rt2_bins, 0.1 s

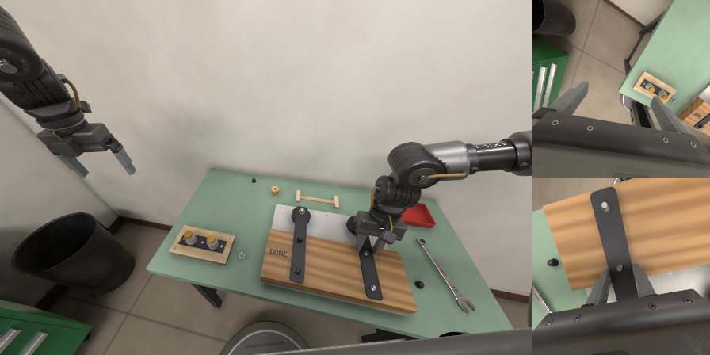R 342 -326 927, -25 7 -97, 27 96 0, 39. L 505 383 1145, 0 0 -100, 0 -100 0, 110. Base. Camera 132 -6 1454, 71 -5 -70, -7 -100 0

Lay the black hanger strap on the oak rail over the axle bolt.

0 128 128 128 128 128 128 131 128 128 128 128 128 128 0 128 128 128
